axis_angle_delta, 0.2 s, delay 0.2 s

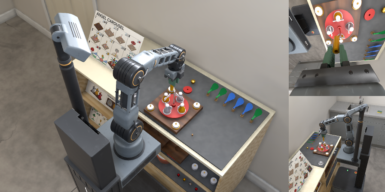R 417 26 263, -1 -1 -100, 100 4 -1, 17. Base. Camera -457 -639 1421, 46 46 -76, 69 -72 -2

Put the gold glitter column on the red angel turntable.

position: 0.8 -0.4 -0.1; gripper: 1.2
base: 0.0 0.0 0.0
